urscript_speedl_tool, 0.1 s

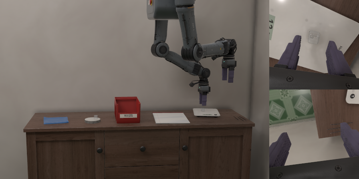R 560 305 2224, 0 100 0, -11 0 99, 94. L 466 505 2494, 0 100 0, -10 0 99, 48. Base. Camera 1380, 0 16 99, 100 0 0

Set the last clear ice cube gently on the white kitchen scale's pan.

speedl(in_tool([0.000, 0.000, 0.000, 0.00, 0.00, 0.00]), a=5) # right
rq_move(0) # right
speedl(in_tool([-0.005, -0.008, -0.217, -0.01, -0.02, -0.15]), a=5) # left
rq_move(124) # left
set_base([0.000, 0.000, 0.00])
